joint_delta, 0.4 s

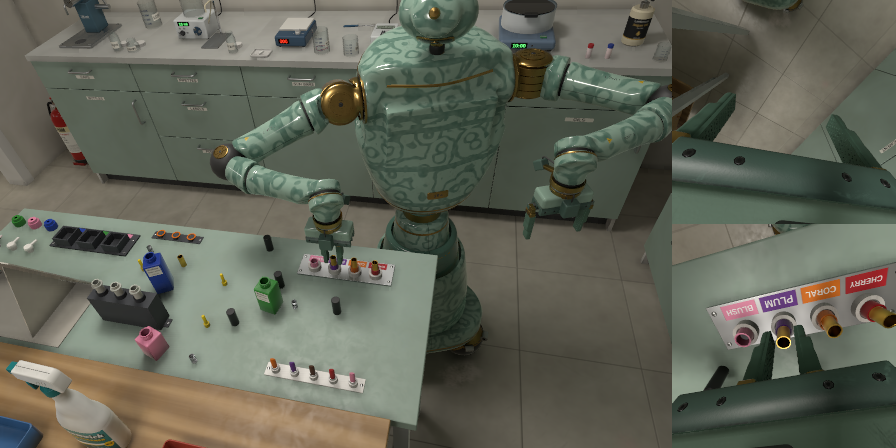R joints 30 74 -38 138 106 -112 113, 311 -315 54, -1 -1 -100, 35 94 -1, 25. L joints 97 51 -91 124 123 -108 107, 399 198 132, 0 0 -100, 0 100 0, 110. Torso joints 323. Base. Camera 1125 -323 952, -72 2 -69, 12 99 -9

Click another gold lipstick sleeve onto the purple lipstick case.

R514506501507521491509500
